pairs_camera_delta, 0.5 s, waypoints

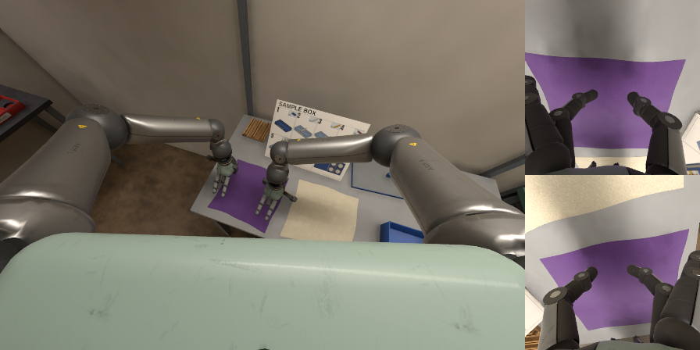R 51 103 802, 0 47 88, -53 75 -40, 44, tips 0 -32 145, 23 102 129, 0 29 146, -23 103 129. L -152 8 853, 0 47 88, 45 -79 41, 44, tips 0 32 145, 23 -102 129, 0 -30 146, -23 -103 129. Base. Camera 824, 0 -47 -88

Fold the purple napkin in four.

R: position x=-31 y=-9 z=+7 rotation rx=+0.2 ry=-2.8 rz=-4.7 grip=+1 thumb thumb_x=+0 thumb_y=+0 thumb_z=+0 index index_x=+0 index_y=+0 index_z=+0 middle middle_x=+0 middle_y=+0 middle_z=+0 ring ring_x=+0 ring_y=-1 ring_z=+0 | L: position x=+0 y=+0 z=+0 grip=-1 thumb thumb_x=+0 thumb_y=+1 thumb_z=+0 index index_x=+0 index_y=+0 index_z=+0 middle middle_x=+0 middle_y=-1 middle_z=+0 ring ring_x=+0 ring_y=+0 ring_z=+0 | base forward=+0 left=+0 turn_left=+0.0
